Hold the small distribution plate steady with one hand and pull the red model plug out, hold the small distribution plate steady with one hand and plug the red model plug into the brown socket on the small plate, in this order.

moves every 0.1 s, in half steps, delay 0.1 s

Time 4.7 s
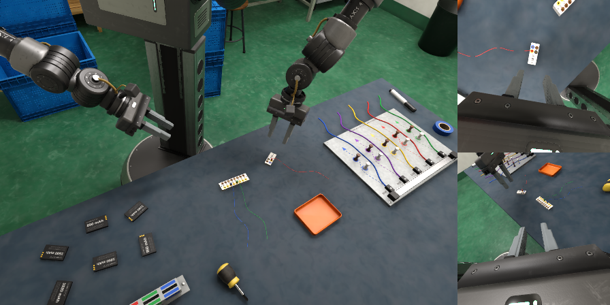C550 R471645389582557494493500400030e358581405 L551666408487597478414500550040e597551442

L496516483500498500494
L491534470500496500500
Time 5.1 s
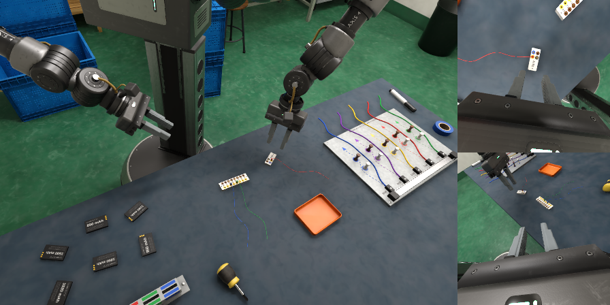C550 R471645389582557494493500400030e357581405 L549671404487597477413500549034e597555439

L496530483500498500500
L497522492
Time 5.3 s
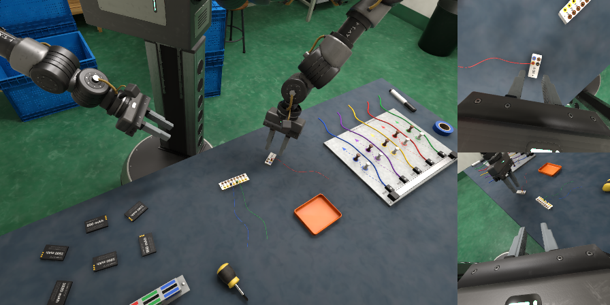C550 R471645389582557494493500400030e357581405 L549675401487597477412500548034e597559435

L496518498
L499512498
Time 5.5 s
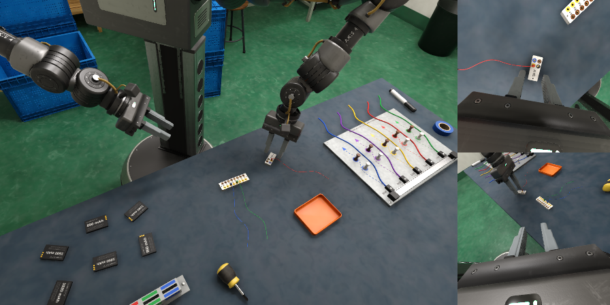C550 R471645389582557494493500400030e357581405 L548677401487597477412500548034e597562433

L500506500
L500502500
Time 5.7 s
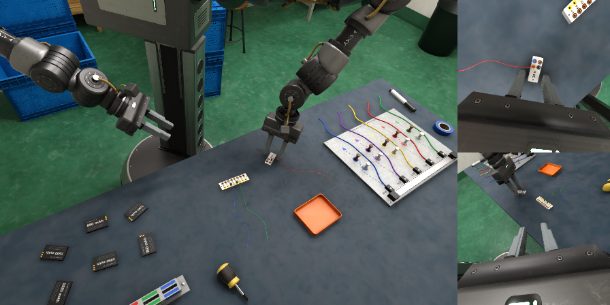C550 R471645389582557494493500400030e357581405 L549678400487597477412500548034e597563432

hold
L498500501500500500466
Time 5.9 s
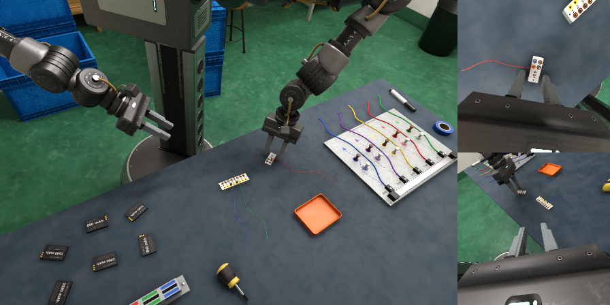C550 R471645389582557494493500400030e357581405 L549678400487597477412500548034e597563432

hold
hold
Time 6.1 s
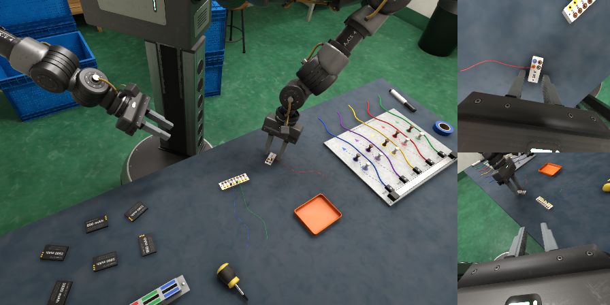C550 R471645389582557494493500400030e357581405 L548678400487597477412500548033e597563432

hold
hold
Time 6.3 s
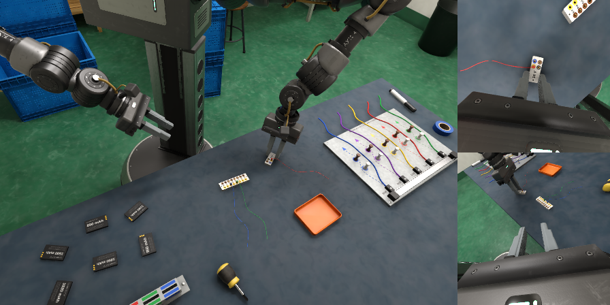C550 R471645389582557494493500400030e357581405 L548679400487597477412500548019e597563432

L500498500
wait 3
R500500500500500500484 L500486500
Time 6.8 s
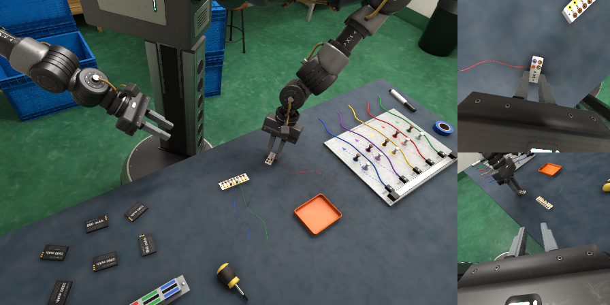C550 R471645389582557494493500400030e357581405 L548678400487597477412500548019e597563432

L497470499500502500500
L479464495500510500500
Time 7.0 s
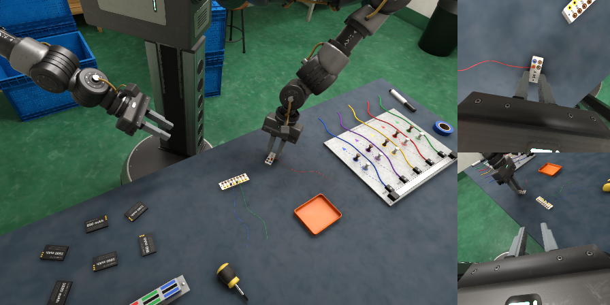C550 R471645389582557494493500400030e358581405 L549677400487597477412500548019e597562432

L462468490500522500500
L443480483500538500500
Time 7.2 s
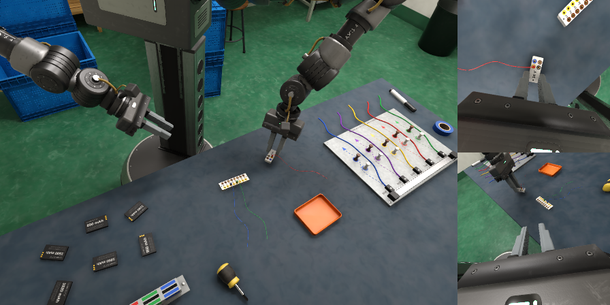C550 R471645389582557494493500400014e358581405 L547674400487597478414500550019e597560434

L430492480500550500500
R507510500 L422500478500558500500
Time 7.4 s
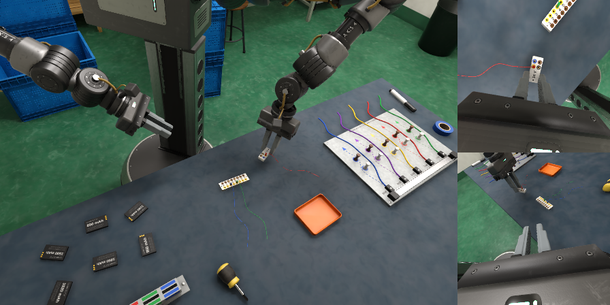C550 R471645389582557494493500400014e358581405 L541671399484596479421500561019e597562431

R514520500 L417500477500558500500
R523534499 L415500478500558500500
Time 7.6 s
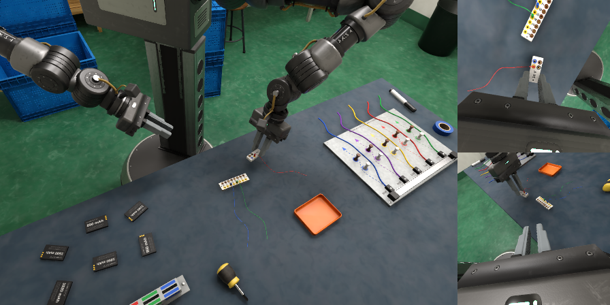C550 R472646389582557494493500400014e358582405 L533671396480596483436500576019e596568426

R530542499 L414500477499558498500
R535552498e544536497 L417502477502558499500
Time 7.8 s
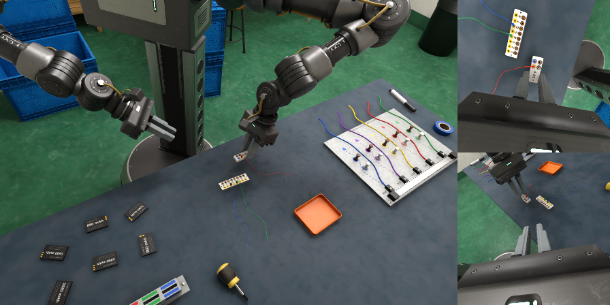C550 R474649389582557494493500400014e361585405 L524671394476596488453500588019e593576419

R539556497 L420502479502558499500
R538554498 L434502485500554500500
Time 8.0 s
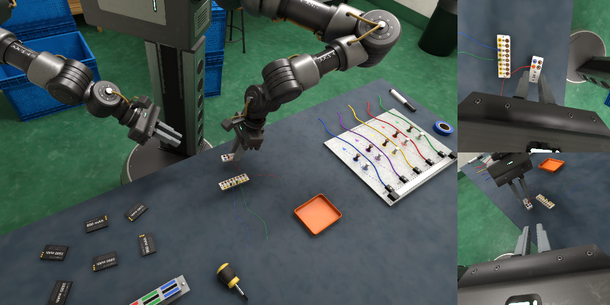C550 R478655389582557495493500400014e365588405 L515671392475597493474500596019e589584411

R534550501 L449504489500548500500
R529542500 L463514492500530500500e466528460
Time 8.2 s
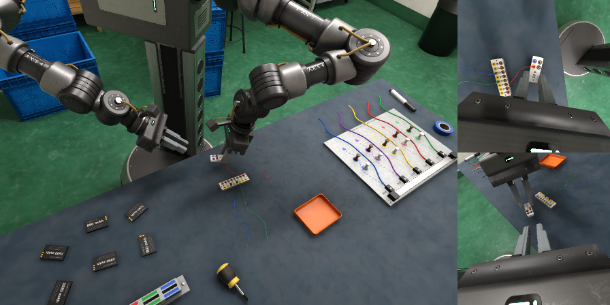C550 R482661388582557495493500400014e370593405 L508671390474597499494500600019e583591403

R524534500 L470524491e474524472
R519528499 L482528495e483518485
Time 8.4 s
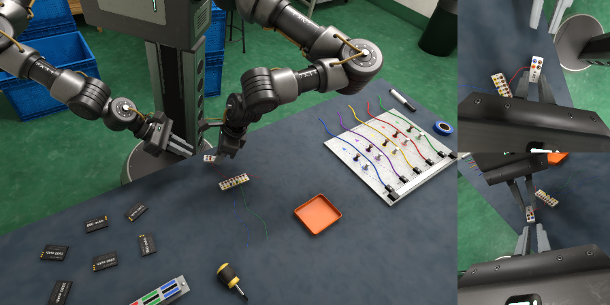C550 R486666388582557495493500400014e374597405 L503673389474597502507499600019e579594399

R516524499 L494526499
R513520501 L500518500
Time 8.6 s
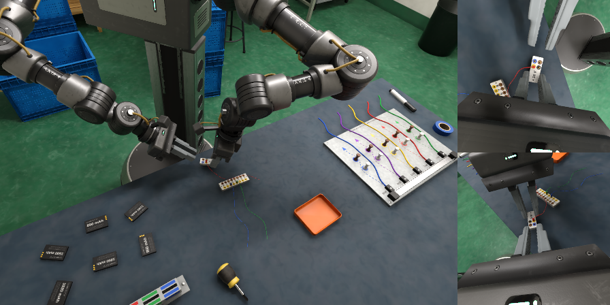C550 R488669388582557495493500400014e376599406 L501676388474597502507499600019e577596397

R510514500 L501512502
hold
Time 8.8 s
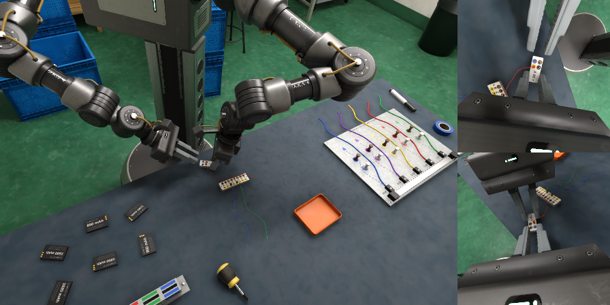C550 R489671388582557495493500400014e378601406 L501678388474597502507499600019e577597397

hold
R500500500
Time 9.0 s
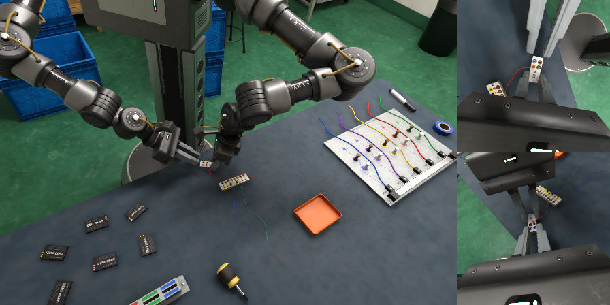C550 R490672388582557494493500400014e379602406 L501679388474597502507500600019e577597398

hold
R503500501
R514508500
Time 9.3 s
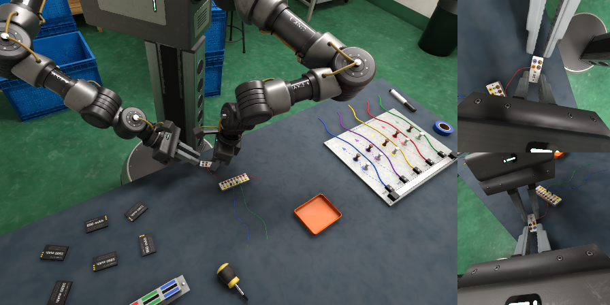C550 R490672388582557494493500400014e379602406 L501679388474597502507500600019e577597398

R529516500500498500500
R532514500
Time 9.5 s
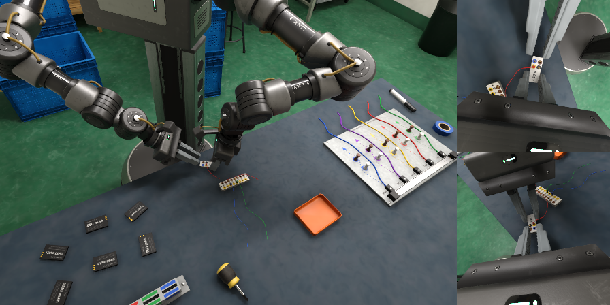C550 R491673388582557494493500400014e380603406 L501679388474597502507500600019e577597398

R526508499
R519504499
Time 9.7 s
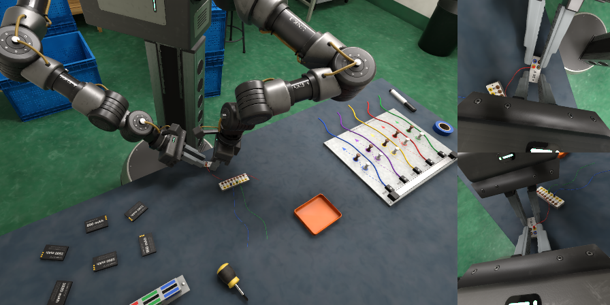C550 R495674387582557495494500400014e384604407 L501679388474597502507500600019e577597398

R513504498e511512505
R507502500
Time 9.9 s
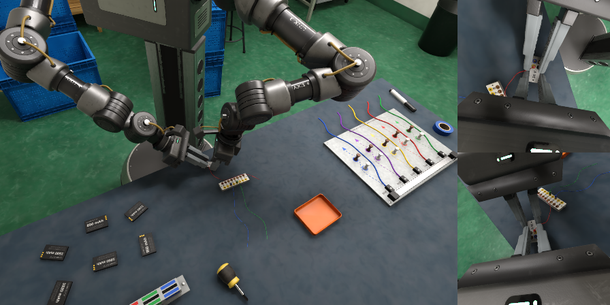C550 R497675387582557495494500400014e387605407 L501679388474597502507500600019e577597398

hold
hold
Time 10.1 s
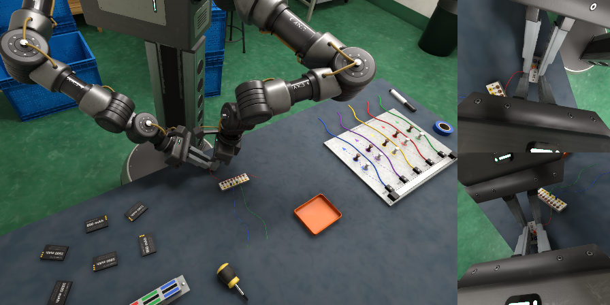C550 R498675387582557495494500400014e387606408 L501679388474597502507500600019e577597398

R501500502500500500486
hold
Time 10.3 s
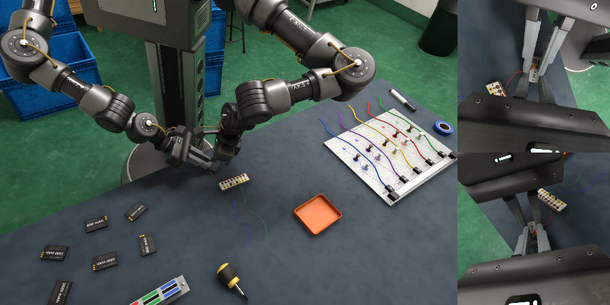C550 R498675387582557495494500400014e387606408 L501679388474597502507500600019e577597398

hold
hold
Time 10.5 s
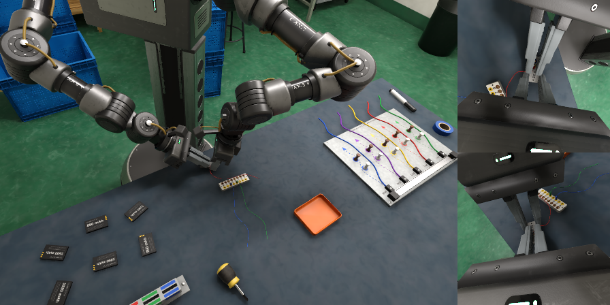C550 R498675387582557495494500400004e387606408 L501679388474597502507500600019e577597398

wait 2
R500498500
R500494500
R500492500
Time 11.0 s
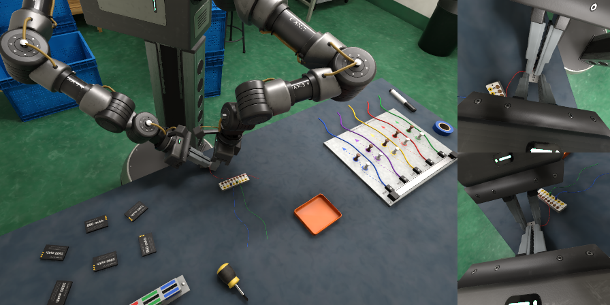C550 R498675387582557495494500400003e387606408 L501679388474597502507500600019e577597398

R501490502
R501488502
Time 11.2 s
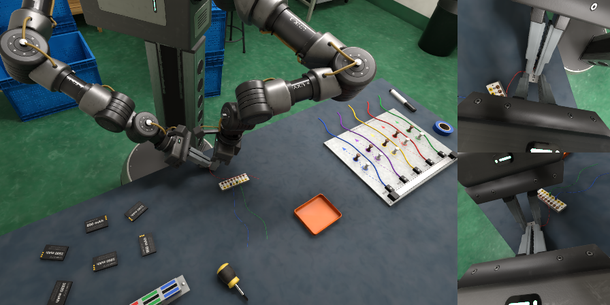C550 R498675387581558495494500400003e387606408 L501678388474596502507500600019e577597398

R501486502
R500484500
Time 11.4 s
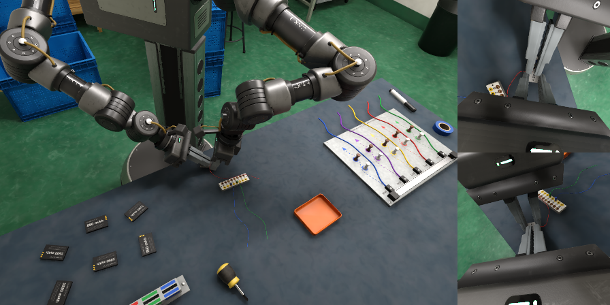C550 R498674387582558495494500400003e387605407 L501678388474596502507500600019e577597398

R499486498
R498484501
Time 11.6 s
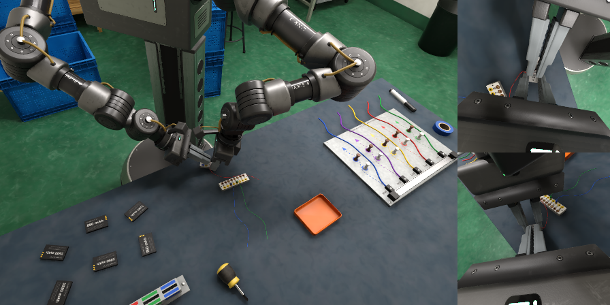C550 R498672387582557495494500400003e387604407 L501679388474597502507500600019e577597397

R496482505
R491488508
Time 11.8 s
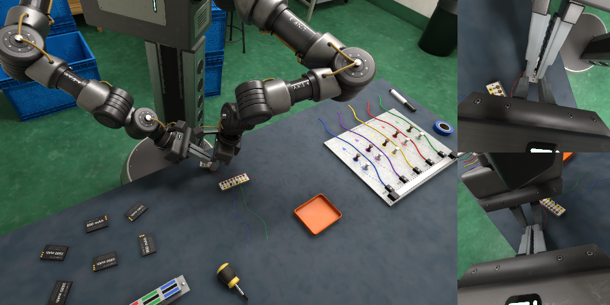C550 R498670388582557495494500400003e386603407 L501679388474597502507500600019e577597397

R486498512
R488508511
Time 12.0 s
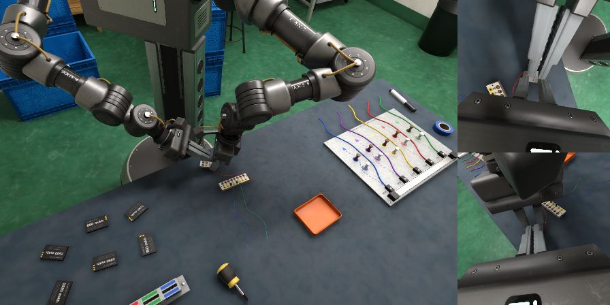C550 R497669388582557495494500400003e385602406 L501679388474597502507500600019e577597397

R493516507
R498518504
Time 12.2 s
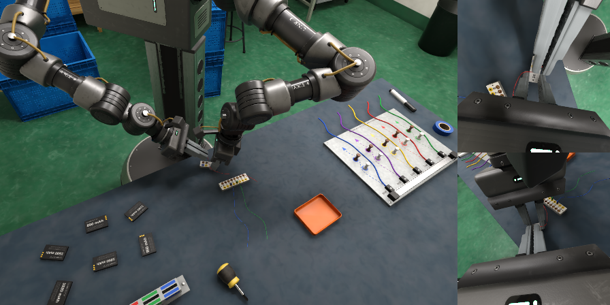C550 R496669390582557495494500400003e383602406 L501679388474597502507500600019e577597397

R499514503
R500508500
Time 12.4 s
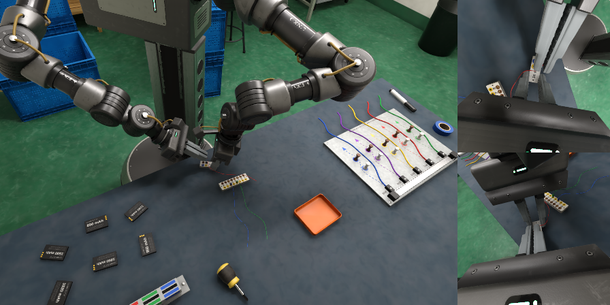C550 R495671390582557495494500400003e383604407 L501679388474597502507500600019e577597398

R500502500
hold
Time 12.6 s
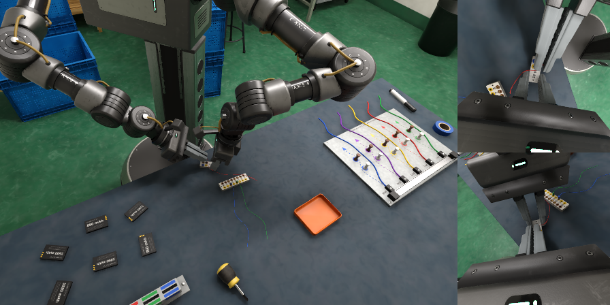C550 R495672390582557495494500400003e384605407 L501679388474597502507500600019e577597398

hold
hold
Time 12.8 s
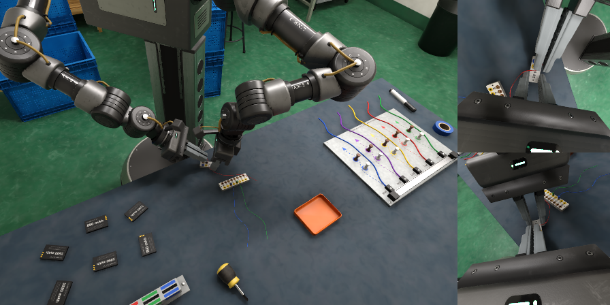C550 R495672390582557495494500400003e384605407 L501679388474597502507500600019e577597398

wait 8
R500504500
R499506498
R500510500
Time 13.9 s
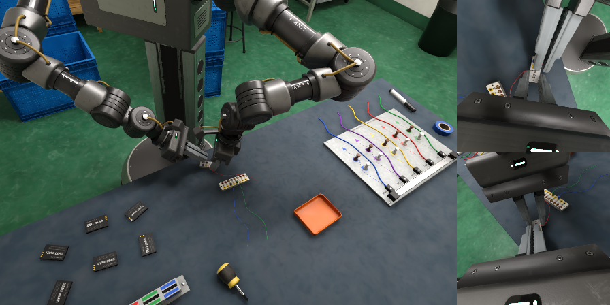C550 R495673390582557495494500400003e384605407 L501679388474597502507500600019e577597398

R498510501
hold
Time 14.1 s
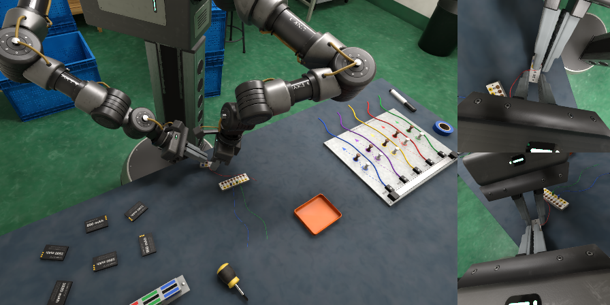C550 R495674390582557495494500400003e384606407 L501679388474597502507500600019e577597398

hold
hold
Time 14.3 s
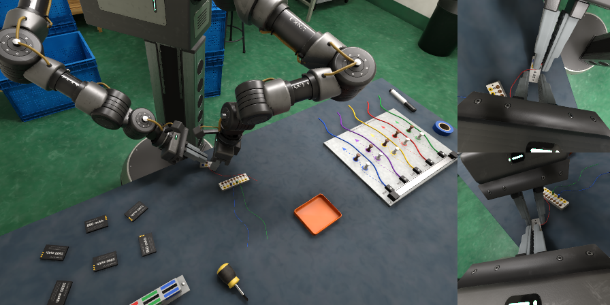C550 R495674390582557495494500400003e384606407 L501679388474597502507500600019e577597398

R500508500
R500512500
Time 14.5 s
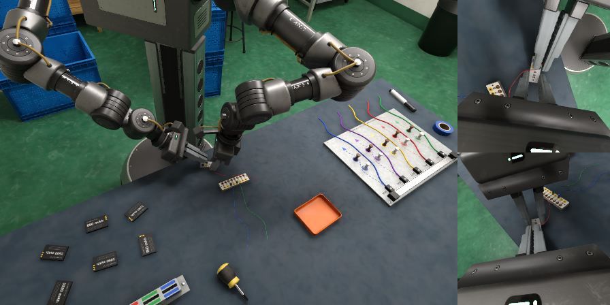C550 R495674390582557495494500400003e384606407 L501679388474597502507500600019e577597398

R500514500
R500516500
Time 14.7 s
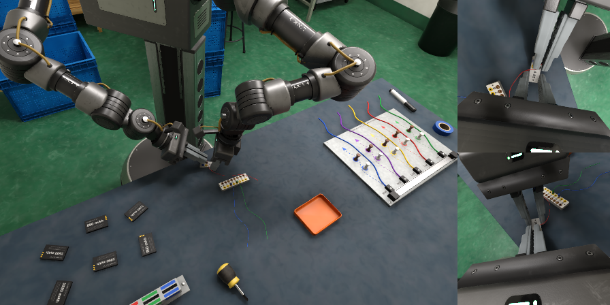C550 R495674390582557495494500400003e384606408 L501679388474597502507500600019e577597398

hold
hold
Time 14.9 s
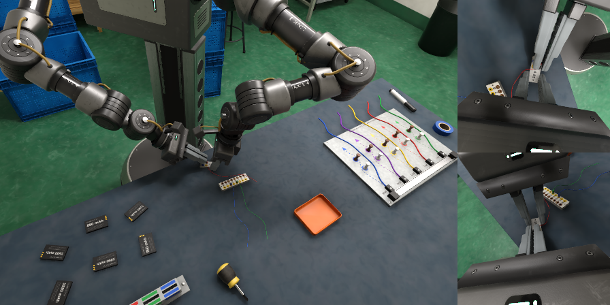C550 R495675390582557495494500400004e384607408 L501679388474597502507500600019e577597398

R500512500
R500512500
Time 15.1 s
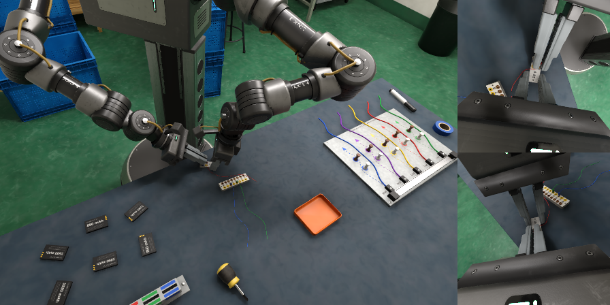C550 R495675390582557495494500400004e384607408 L501679388474597502507500600019e577597398

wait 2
R500504500
R500500500
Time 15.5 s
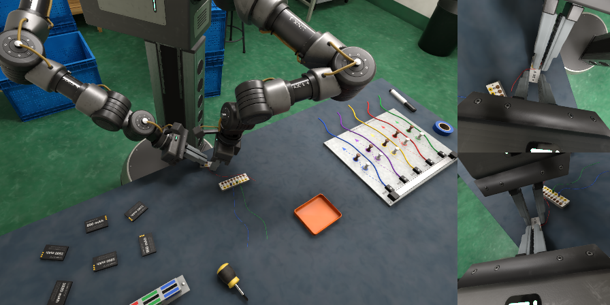C550 R495675390582556495494500400004e384607408 L501679388474597502507500600019e577597398

R500498500
hold
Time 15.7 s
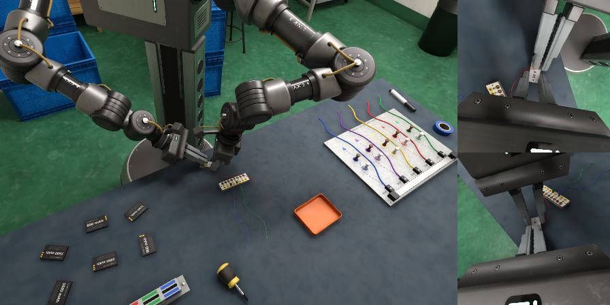C550 R495675390582557495494500400004e384607408 L501679388474597502507500600019e577597398

hold
hold
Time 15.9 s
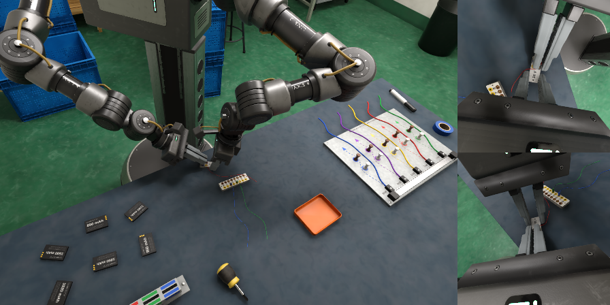C550 R495675390582557495494500400004e384606408 L501678388474597502507500600019e577597398

R500498500500500500510
hold
hold
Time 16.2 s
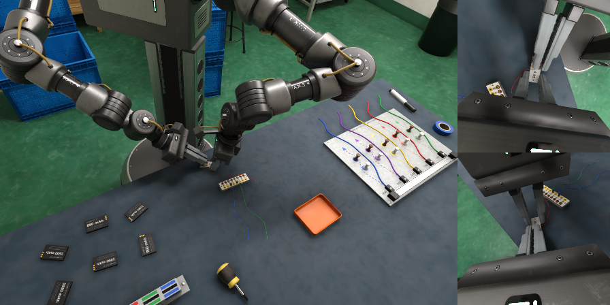C550 R495675390582558495494500400004e384606408 L501678388474596502507500600019e577597398

hold
hold
